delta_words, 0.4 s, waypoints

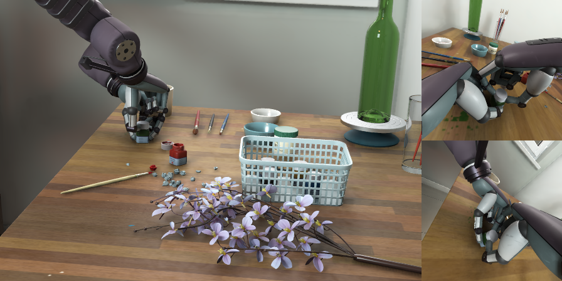R -134 447 1483, 3 100 6, 45 -7 89, 10, tips 16 23 121, 16 61 122, 7 36 68, -9 35 60, -22 34 54. L -125 458 1488, 11 63 -77, -99 0 -14, 14, tips 15 -14 139, 15 -49 142, 7 -37 66, -9 -36 58, -23 -36 52. Camera 473, 1 30 95, 100 -4 0

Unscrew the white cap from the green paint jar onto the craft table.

R up 1 near 1 tipaway 1 ccw 32 close 10t500502499i500498499m500501499r500502498l499501499 L down 1 tipaway 0 close 14t502467491i505531482m500501501r500500500l500500500
